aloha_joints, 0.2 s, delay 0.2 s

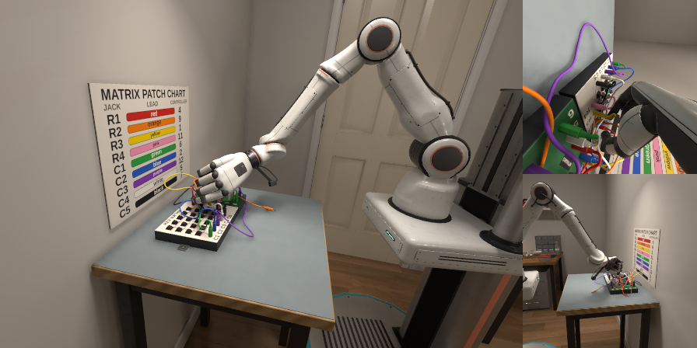R joints 14 34 114 -52 -53 -22, 750 -13 67, 83 -13 -55, 16 99 0, 14, tips 20 41 169, 23 91 171, 9 61 102, -14 57 90, -30 56 81. Torso joints 515. Base. Camera 557 677 413, 0 -94 -34, -100 -3 9
[0.237, 0.586, 1.994, -0.899, -0.930, -0.381, 0.10, 0.020, 0.041, 0.169, 0.023, 0.091, 0.171, 0.009, 0.061, 0.102, -0.014, 0.057, 0.090, -0.030, 0.056, 0.081, 0.515, 0.000, 0.000, 0.000]

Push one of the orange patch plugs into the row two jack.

[0.242, 0.526, 1.950, -1.108, -0.893, -0.095, 0.34, 0.022, 0.020, 0.177, 0.021, 0.113, 0.178, 0.009, 0.061, 0.104, -0.014, 0.057, 0.094, -0.030, 0.055, 0.084, 0.516, 0.000, 0.000, 0.000]
